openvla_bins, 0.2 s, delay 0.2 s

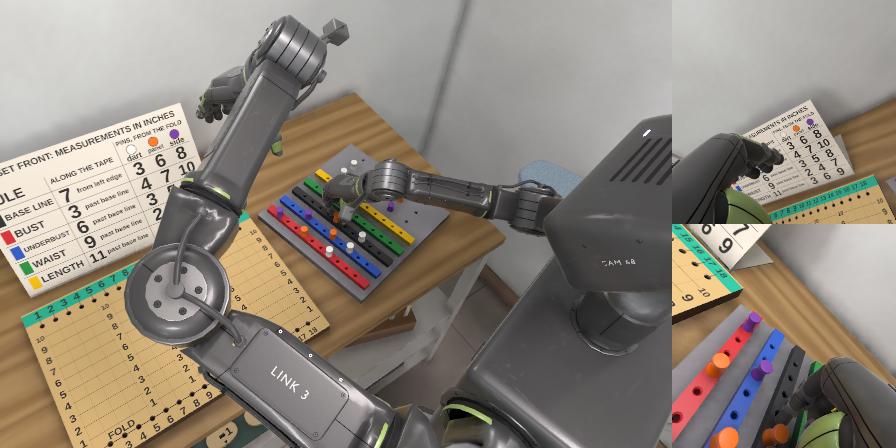R 2 -20 1186, -7 58 81, -73 -58 36, 10, tips 15 29 124, 15 63 125, 7 45 64, -10 41 57, -22 41 52. L -131 -145 788, -7 59 80, 74 57 -35, 96, tips 15 12 123, 21 -106 124, 4 -106 125, -13 -107 122, -28 -104 102. Base. Camera 988, 7 -59 -81

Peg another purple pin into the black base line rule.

136 112 129 128 128 128 39 128 129 128 128 128 128 128 128 129 128 128 128 128 128 130 128 128 128 128 128 128 255 128 128 128 128 128 128 128 128 128 128 128 128 128 128 128 128 128 128
